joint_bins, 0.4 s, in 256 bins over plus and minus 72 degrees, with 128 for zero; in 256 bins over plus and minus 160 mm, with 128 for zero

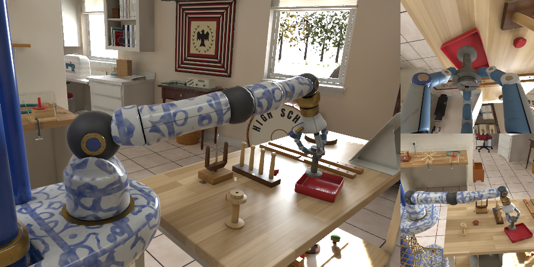R joints 33 79 80 33 -82 72 -43, 774 -207 169, 37 -10 -92, 68 71 19, 46, tips 0 -31 146, 27 16 146, -27 16 146. Torso joints 551. Base. Camera -257 -593 518, 71 64 -29, 68 -73 4

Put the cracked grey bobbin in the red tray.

129 130 126 130 128 125 130 57 128 128 128 128 128 128 128 128 128 128 128 128 128
